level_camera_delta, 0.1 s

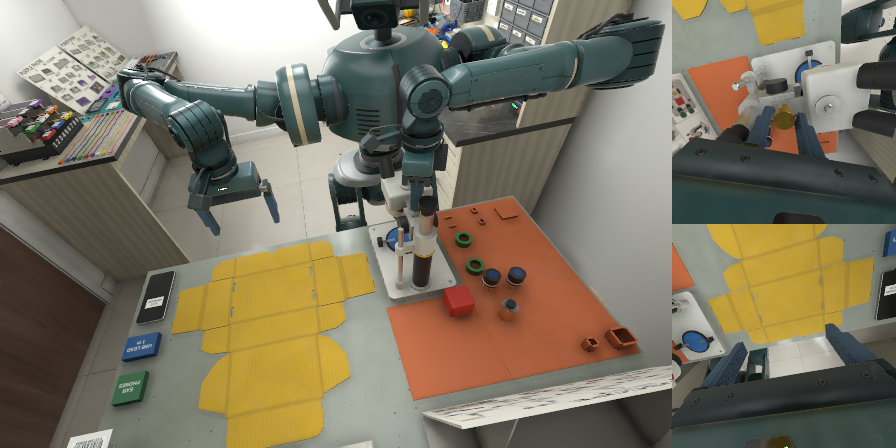R -239 421 423, 0 100 0, -99 0 -15, 110. L 100 431 456, 0 100 -1, 27 1 96, 33. Base. Camera 667, -10 73 68, 99 14 0

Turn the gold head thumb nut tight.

R500500500 L500500500500444500500
